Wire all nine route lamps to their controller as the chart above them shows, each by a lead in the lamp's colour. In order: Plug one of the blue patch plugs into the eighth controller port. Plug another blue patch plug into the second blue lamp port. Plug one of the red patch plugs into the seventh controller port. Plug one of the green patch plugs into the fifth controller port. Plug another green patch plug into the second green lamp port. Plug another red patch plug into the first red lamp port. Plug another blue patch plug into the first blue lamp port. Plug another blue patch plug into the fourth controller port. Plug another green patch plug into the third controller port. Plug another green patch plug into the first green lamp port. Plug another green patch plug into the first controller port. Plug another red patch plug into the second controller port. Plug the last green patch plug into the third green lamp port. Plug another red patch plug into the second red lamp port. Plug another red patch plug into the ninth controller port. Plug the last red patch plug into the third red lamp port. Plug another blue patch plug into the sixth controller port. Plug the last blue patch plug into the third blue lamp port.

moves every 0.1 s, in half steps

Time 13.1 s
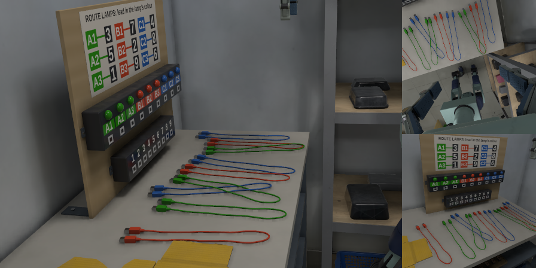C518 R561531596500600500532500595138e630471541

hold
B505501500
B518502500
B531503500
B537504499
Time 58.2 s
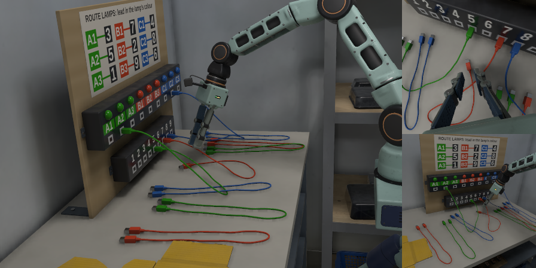C518 R488619598461591485463499593027e591524577

R490522495
R480542492
R478550491500502500500
R480544492
R483538494
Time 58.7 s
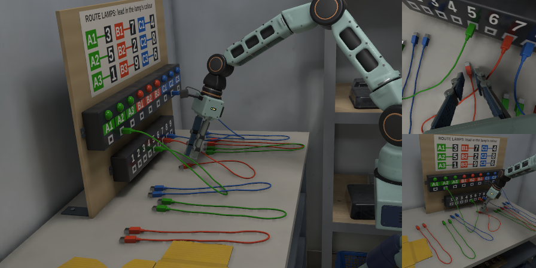C518 R483629596462591486464499593027e585528580

R486532497
R493518498
hold
hold
R500500500
hold
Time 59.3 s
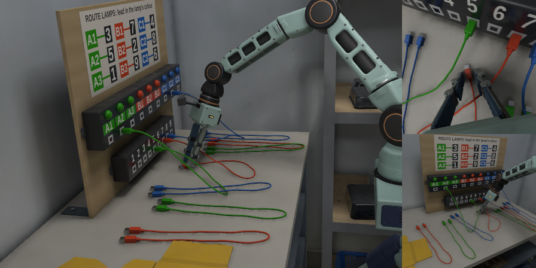C518 R481633595461591486464499593027e583530581

R500500500500500500473
hold
hold
hold
hold
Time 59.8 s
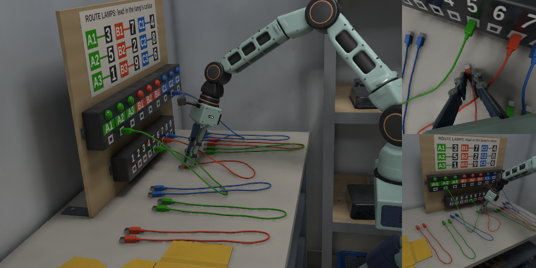C518 R481633595461591486464499593014e583530581

hold
R500490500
R503470501
R504446500500506500500
R506430498499514498500
R497426486499522498500
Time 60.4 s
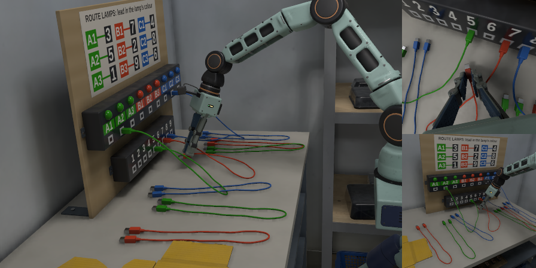C518 R482623595461591488469499595014e586525576

R486428469500528500500
R480428456502532499500
R477424449500532500500
R474420448500532500500
R474420448500532500500
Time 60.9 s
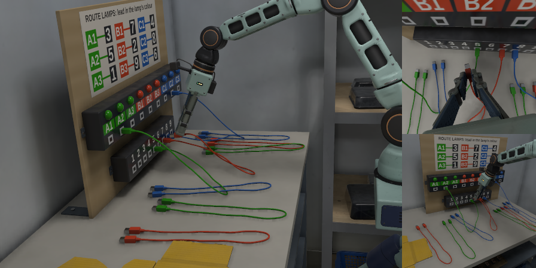C518 R477602584459591499498499600014e588518560

R474424448500532500500
R474430452500532500500
R467446467500528500500
R453470489500522500500
R450492508500514500500
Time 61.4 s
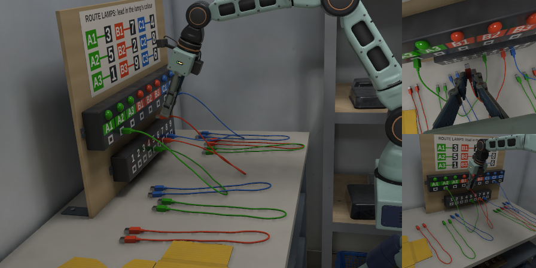C518 R468585574461591511525499597014e582518552

R457500511
R473498508501502502500
hold
R498500501
R500500500
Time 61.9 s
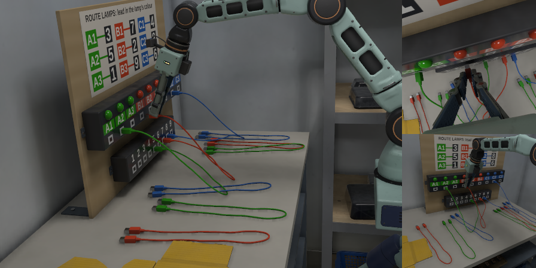C518 R462585575461591512528499596014e576522553

hold
R498500501499500498500
R494500500499500496500
R490502502497500492500
R490502502497502492500
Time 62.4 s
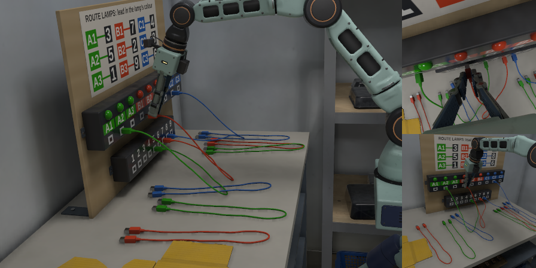C518 R461585575463592511528500596014e573525553

R487502505498502494500
R483500506
R479500506
R477500506
R473500508
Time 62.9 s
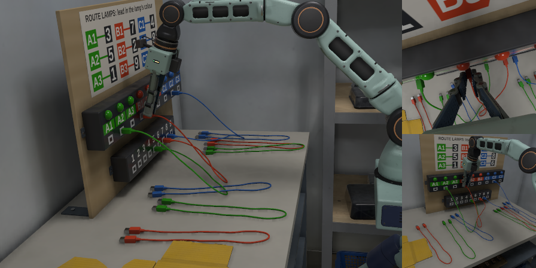C518 R457585577467594510528500596014e566531555

R471500508
R469502509
R471502508
R487500505
R496502501
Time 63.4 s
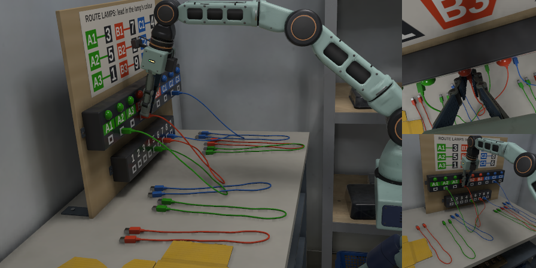C518 R455585577468594510528500596014e562534555

R500502500
R500500500
hold
hold
R498500501500500500513
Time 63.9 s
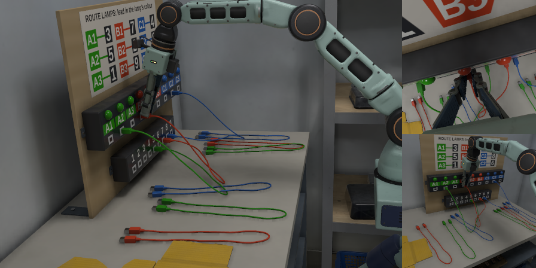C518 R455585577466593510528500596014e565532555

hold
hold
hold
R508492497
R518476491
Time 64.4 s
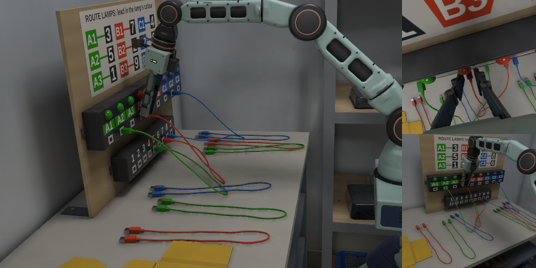C518 R456584577466593510528500596027e565531555

R536470476499498503500
R553480459500496506500
R568492447503494509500
R578498439503492509500
R579508437502490510500
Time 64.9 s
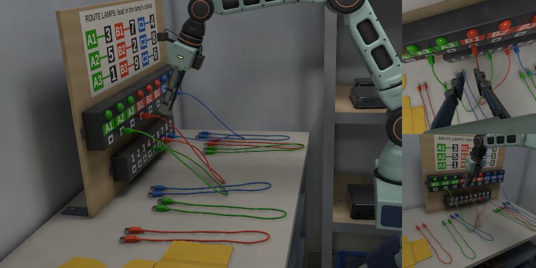C518 R473580564458590510523500597027e586515548

R575526438502490510500
R552554449502490512500
R521580465502490512500
R494598483502490510500
R477602496501490508500
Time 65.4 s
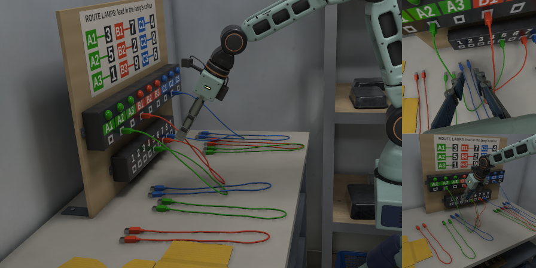C518 R481597554447585508515500599027e600510543

R473600501501492508500
R472594504502492510500
R474578503501494508500
R478556504
R484534502501498502500
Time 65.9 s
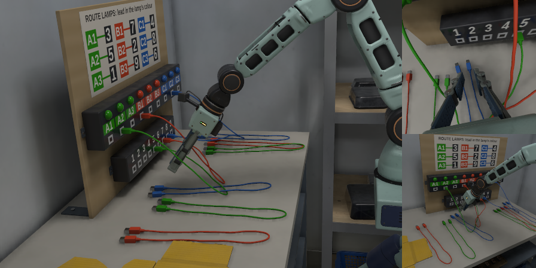C518 R473620554441581505509500600027e588515547

hold
R498502501
hold
hold
R486520503500504500500
R474538503
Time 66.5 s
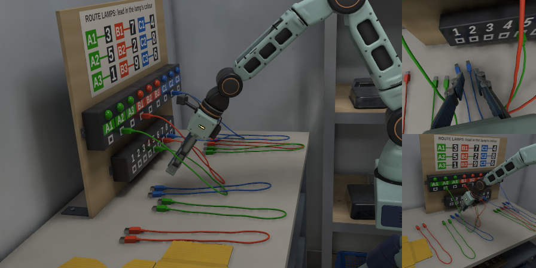C518 R471622555441580506509500600027e584516546

R467546502500504500500
R469542503500504500500
R475536501
R480530503
R488516502
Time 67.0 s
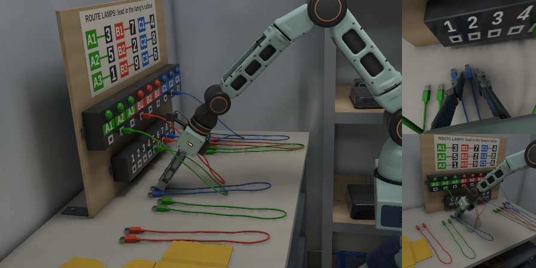C518 R463633555441581507512500599027e574523546

hold
hold
hold
R500500500500500500473
hold
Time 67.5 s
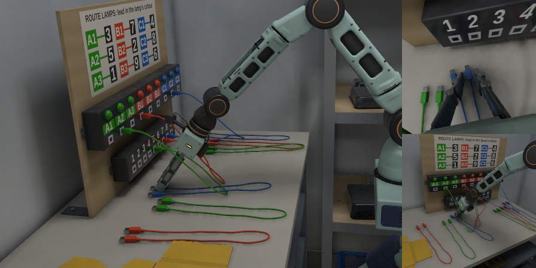C518 R463634555441581507512500599025e573523546

hold
hold
hold
hold
R502498499
R510482498
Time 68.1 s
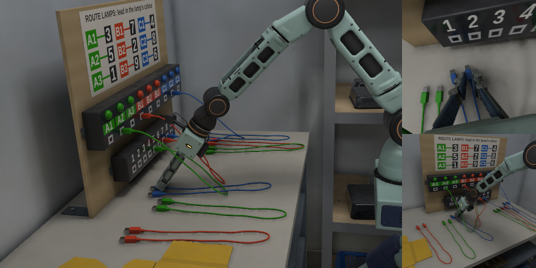C518 R463634555441581507512500599014e573523545

R518462498
R520440497
R516426498500502500500
R515412499500504500500
R514402497500504500500
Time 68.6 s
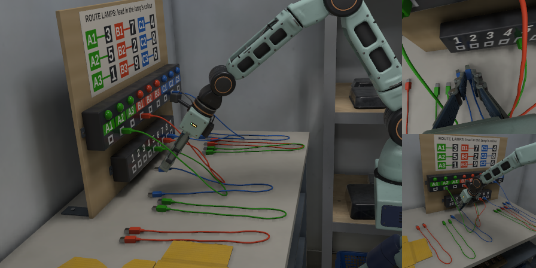C518 R467619555441580508513500599014e585516544

R515398499499504498500
R513396500
R512396498500502500500
R513396500500504500500
R514398503500504500500
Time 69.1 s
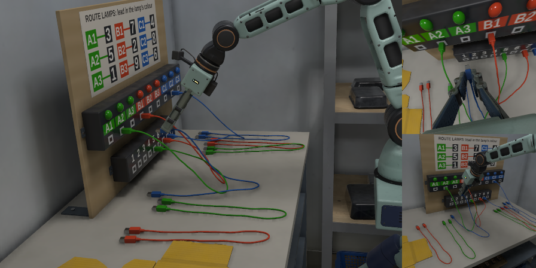C518 R471591555441581509516500599014e598510542

R515402512500504500500
R519420540500504500500
R523446568500506500500
R522482590
R519510598500504500500
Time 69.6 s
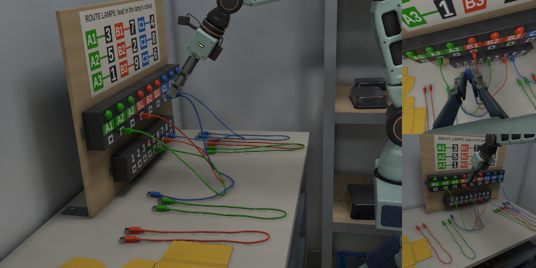C518 R478570568442581512520500598014e604509543

R518528600500504500500
R518532600500504500500
R518532600502504499500
R517532598502504499500
R517530598501506502500
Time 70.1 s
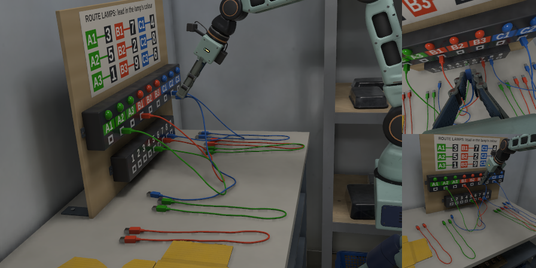C518 R482577593443581514523500597014e601510549

R518530600
R518530600500504500500e486514548
R514528595502504499500
R490520572
R463510544500502500500
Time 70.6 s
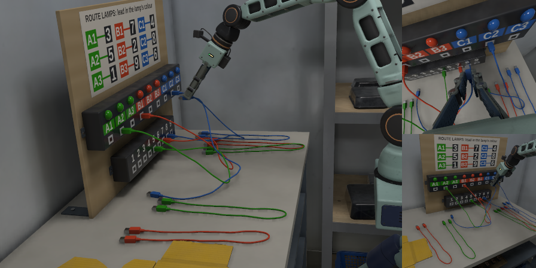C518 R484585621443581516526500596014e596514561

R455504523
R464502513503502501500
R481500507
hold
hold
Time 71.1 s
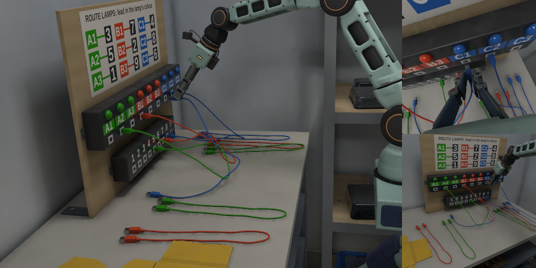C518 R477586624443581517528499596014e590518565

R499498498
hold
hold
R492500503499500498500
R483500506
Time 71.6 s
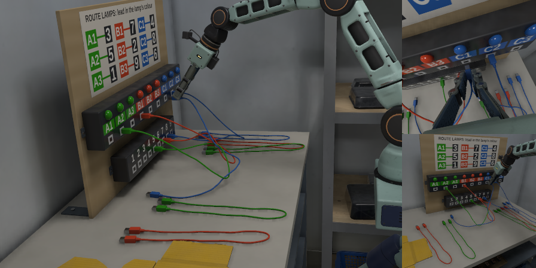C518 R476586624443581517528499596014e589519565

R477502506499500498500
R479500506
R481498505
R475500507
R473500508
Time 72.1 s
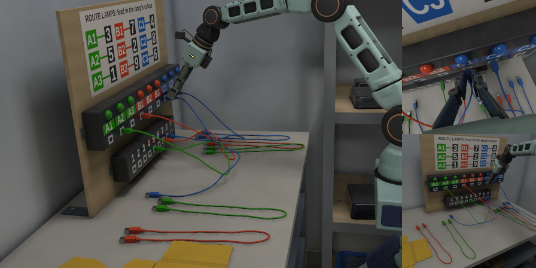C518 R472586626445582516528500596014e584522568

R469500509
R477500506
hold
R486502503
R494502502
